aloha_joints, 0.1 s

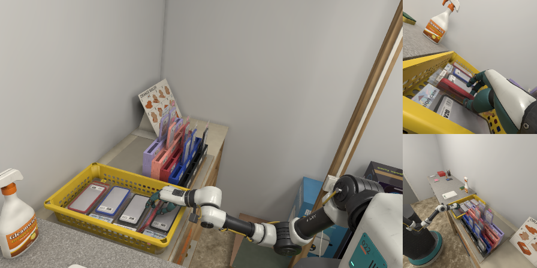R joints 12 20 102 -5 -46 25, 578 -376 925, 51 -14 -85, 82 -21 53, 21, tips 15 33 125, 23 79 127, 4 59 127, -10 38 59, -21 38 54. Torso joints 341. Base. Camera 501 391 1650, -6 -89 -45, -99 -1 13
[0.204, 0.347, 1.788, -0.080, -0.804, 0.437, 0.22, 0.015, 0.033, 0.125, 0.023, 0.079, 0.127, 0.004, 0.059, 0.127, -0.010, 0.038, 0.059, -0.021, 0.038, 0.054, 0.341, 0.000, 0.000, 0.000]

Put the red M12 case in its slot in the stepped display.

[0.204, 0.347, 1.788, -0.080, -0.804, 0.437, 0.04, 0.016, 0.041, 0.123, 0.023, 0.078, 0.127, 0.004, 0.055, 0.125, -0.010, 0.038, 0.059, -0.021, 0.037, 0.054, 0.341, 0.000, 0.000, 0.000]
